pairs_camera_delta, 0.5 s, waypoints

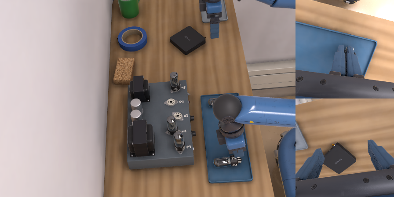R 230 -260 1577, 11 61 78, 2 79 -62, 94. L 269 157 1330, 28 59 76, 6 78 -62, 7. Camera 1217, -11 -61 -78

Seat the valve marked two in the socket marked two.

R: position x=+0 y=+1 z=+0 rotation rx=+0.0 ry=+0.1 rz=+0.0 | L: position x=-2 y=-17 z=+9 rotation rx=+0.1 ry=+0.0 rz=+0.0 grip=+35
